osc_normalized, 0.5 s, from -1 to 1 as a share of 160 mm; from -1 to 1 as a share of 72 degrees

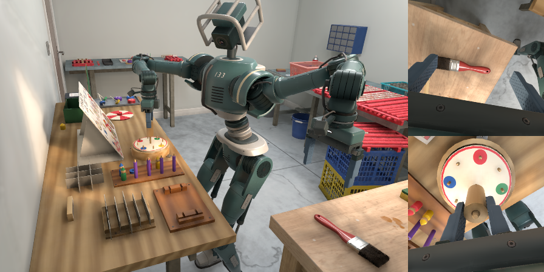R 355 -139 144, 1 0 -100, -53 -85 -1, 31. L 197 670 285, 0 0 -100, 0 -100 0, 110. Base. Camera 776 1058 642, -47 -79 -40, -87 50 3

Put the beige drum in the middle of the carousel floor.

[0.001, -0.001, -0.195, 0.000, 0.000, 0.000, 1.00, 0.000, 0.000, 0.000, 0.000, 0.000, 0.000, -1.00, 0.000, 0.000, 0.000]
